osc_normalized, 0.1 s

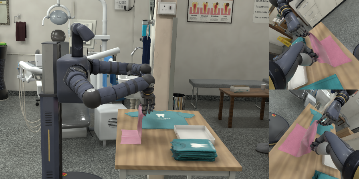R 462 -276 183, 0 0 -100, 8 100 0, 0, tips 14 45 124, 22 53 126, 5 48 124, -13 47 121, -28 49 109. L 460 -96 183, -1 0 -100, -4 100 0, 0, tips 13 -43 124, 22 -51 126, 3 -45 124, -13 -47 122, -27 -49 110. Base. Camera 378 -2135 705, 1 98 -21, 100 -1 3

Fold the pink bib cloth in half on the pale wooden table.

[0.045, -0.001, -0.046, 0.000, 0.000, 0.000, 1.00, 0.000, 0.000, 0.000, 0.000, 0.000, 0.000, 0.000, 0.000, 0.000, 0.000, 0.000, 0.000, 0.000, 0.000, 0.000, 0.049, 0.000, -0.046, 0.000, 0.000, 0.000, 1.00, 0.000, 0.000, 0.000, 0.000, 0.000, 0.000, 0.000, 0.000, 0.000, 0.000, 0.000, 0.000, 0.000, 0.000, 0.000, 0.000, 0.000, 0.000]
